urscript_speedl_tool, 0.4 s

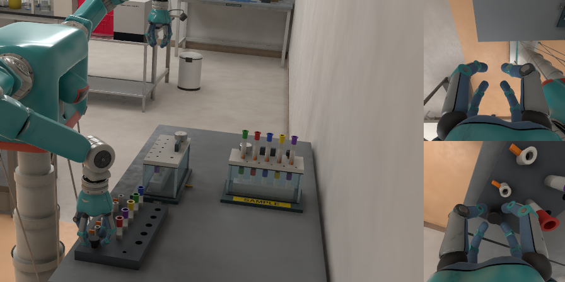R -223 684 1102, -1 100 0, 91 0 -42, 38, tips 0 -26 123, 25 0 123, 0 26 123, -26 0 123. L -168 385 1988, -1 100 0, 59 0 -81, 36, tips 0 25 123, 25 0 123, 0 -25 123, -25 0 123. Base. Camera 1555, 3 36 93, 100 -8 0

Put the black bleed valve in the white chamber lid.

speedl(in_tool([0.000, 0.000, 0.000, 0.00, 0.00, 0.00]), a=5) # right
rq_move(204) # right
set_thumb([0.000, 0.017, 0.000]) # right
set_index([-0.015, 0.000, 0.000]) # right
set_middle([0.000, -0.015, 0.000]) # right
set_ring([0.014, 0.000, -0.001]) # right
speedl(in_tool([0.000, 0.000, 0.000, 0.00, 0.00, 0.00]), a=5) # left
rq_move(182) # left
set_thumb([0.000, 0.000, 0.000]) # left
set_index([0.000, 0.000, 0.000]) # left
set_middle([0.000, 0.000, 0.000]) # left
set_ring([0.000, 0.000, 0.000]) # left
set_base([0.000, 0.000, 0.000])
